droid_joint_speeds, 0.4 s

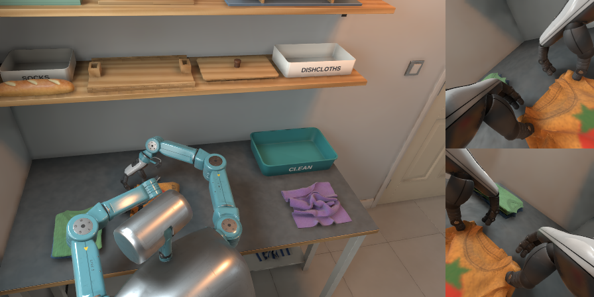R joints 119 41 -92 69 122 -67 -33, 667 -193 833, -15 9 -98, 51 86 0, 43, tips 15 18 124, 21 76 125, 4 77 125. L joints 127 -14 -96 78 73 -101 132, 566 -110 832, 11 -13 -99, -77 -64 0, 43, tips 15 -18 124, 21 -76 125, 4 -76 125. Torso joints 78. Base. Camera -288 316 1950, 51 -57 -64, -71 -70 7

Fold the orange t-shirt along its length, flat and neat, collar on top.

[-0.01, 0.00, 0.00, 0.00, 0.00, 0.00, 0.00, 0.54, 0.000, 0.000, 0.000, 0.000, 0.000, 0.000, 0.000, 0.000, 0.000, -0.01, 0.00, 0.00, 0.01, 0.00, 0.00, 0.01, 0.55, 0.000, 0.000, 0.000, 0.000, 0.000, 0.000, 0.000, 0.000, 0.000, 0.000, 0.000, 0.000, 0.000]
